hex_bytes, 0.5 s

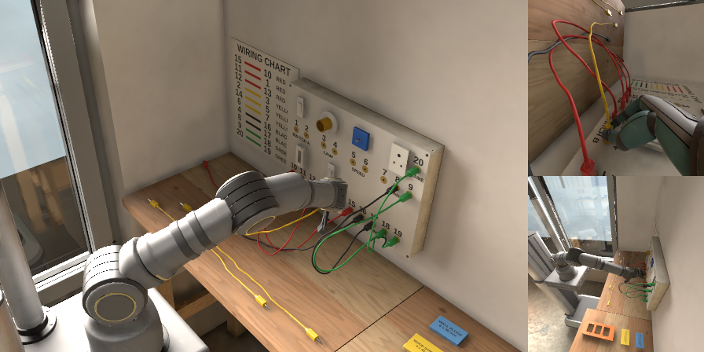R 165 861 1137, 52 71 48, -67 -1 74, 0, tips 18 31 104, 14 49 106, 6 38 53. Base. Camera 993, 0 57 82, 100 0 0

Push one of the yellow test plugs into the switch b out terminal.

82E8177D37E981B7F0EEE81271F8487E49068518008008008058017FF
